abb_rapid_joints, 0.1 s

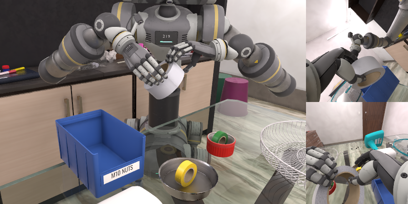R joints 86 40 -42 122 -111 68 -113, 622 -9 266, -18 68 -71, 97 26 0, 41, tips 13 13 104, 18 67 106, 3 66 105, -10 66 102, -23 68 92. L joints 65 48 -28 132 96 -43 -20, 555 32 276, 19 -68 -71, -19 68 -71, 43, tips 13 -11 104, 17 -66 105, 3 -67 105, -10 -67 102, -23 -63 92. Torso joints 135. Camera 1305 8 432, -94 -5 -34, -6 100 3
T_ROB_R: MoveAbsJ [85.7,39.5,-41.6,121.7,-110.6,68.1,-112.9], vmax, fine, tool0;
T_ROB_R: g_MoveTo 41.3;
T_ROB_R: Set_thumb [12.8,12.5,104.4];
T_ROB_R: Set_index [17.6,66.5,105.5];
T_ROB_R: Set_middle [3.5,66.3,105.4];
T_ROB_R: Set_ring [-10.4,66.1,102.3];
T_ROB_R: Set_little [-23.1,67.6,91.7];
T_ROB_L: MoveAbsJ [65.3,48.3,-27.8,131.6,95.5,-42.6,-20.2], vmax, fine, tool0;
T_ROB_L: g_MoveTo 42.6;
T_ROB_L: Set_thumb [12.7,-11.3,104.5];
T_ROB_L: Set_index [17.1,-66.4,105.4];
T_ROB_L: Set_middle [3.3,-66.6,105.4];
T_ROB_L: Set_ring [-10.2,-66.5,102.5];
T_ROB_L: Set_little [-22.9,-63.0,91.9];
Set_torso [134.9];

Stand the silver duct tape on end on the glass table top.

T_ROB_R: MoveAbsJ [84.2,37.9,-43.5,122.4,-114.3,67.2,-111.5], vmax, fine, tool0;
T_ROB_R: g_MoveTo 33.8;
T_ROB_R: Set_thumb [12.8,16.4,104.4];
T_ROB_R: Set_index [17.6,61.7,105.5];
T_ROB_R: Set_middle [3.5,61.4,105.4];
T_ROB_R: Set_ring [-10.4,61.2,102.3];
T_ROB_R: Set_little [-23.1,62.7,91.7];
T_ROB_L: MoveAbsJ [65.2,48.3,-27.7,131.6,95.6,-42.5,-20.3], vmax, fine, tool0;
T_ROB_L: g_MoveTo 27.6;
T_ROB_L: Set_thumb [13.6,-37.3,98.5];
T_ROB_L: Set_index [16.9,-53.3,103.5];
T_ROB_L: Set_middle [3.5,-59.6,103.6];
T_ROB_L: Set_ring [-10.5,-62.0,101.4];
T_ROB_L: Set_little [-22.9,-62.8,91.9];
